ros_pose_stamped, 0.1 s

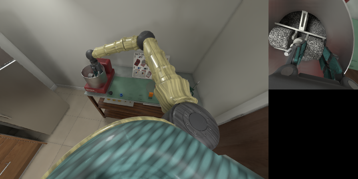R 884 -212 186, 1 0 -100, -76 -65 -1, 52. Base. Head -39 52. Camera 109 -49 840, 47 -39 -79, -64 -77 0
pose: {position: {x: 0.8837, y: -0.2117, z: 0.1864}, orientation: {x: -0.909, y: 0.416, z: -0.003, w: 0.002}}
gripper: {position: 0.0516}
base: {forward: 0.0000, left: 0.0000, turn_left: 0.000}
head: {pan: -0.689, tilt: 0.910}

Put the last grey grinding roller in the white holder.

pose: {position: {x: 0.8832, y: -0.2115, z: 0.1780}, orientation: {x: -0.909, y: 0.416, z: -0.003, w: 0.001}}
gripper: {position: 0.0417}
